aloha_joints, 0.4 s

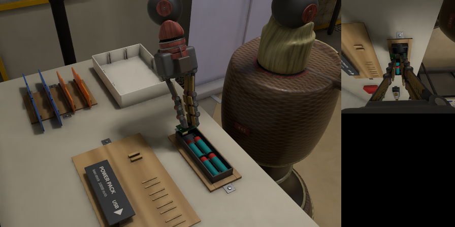R joints 15 -8 43 106 36 44 -118, 468 1 86, 10 40 -91, -97 25 0, 13. Torso joints 129. Camera 951 455 650, -53 -56 -64, -73 69 -1
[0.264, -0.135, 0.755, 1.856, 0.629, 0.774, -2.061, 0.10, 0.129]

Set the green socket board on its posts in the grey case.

[0.278, -0.149, 0.765, 1.871, 0.653, 0.784, -2.094, 0.05, 0.129]
